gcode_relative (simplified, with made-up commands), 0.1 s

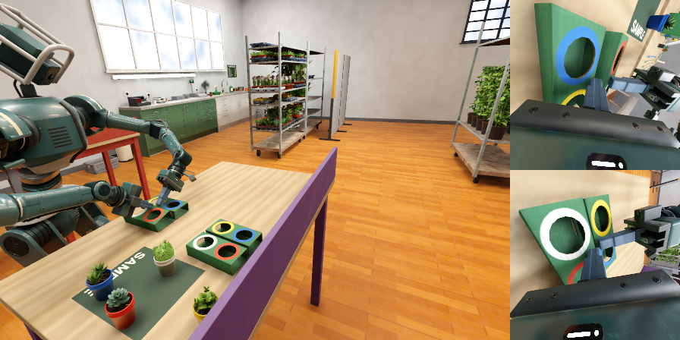R 388 -95 66, 38 68 -63, 31 55 77, 0. L 412 -51 52, -37 -68 -64, -32 -56 77, 0. Base. Camera 765 -913 501, 3 93 -36, 100 -5 -4

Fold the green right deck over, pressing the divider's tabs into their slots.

T1 G91 G1 X0.6 Y0.5 Z-0.2
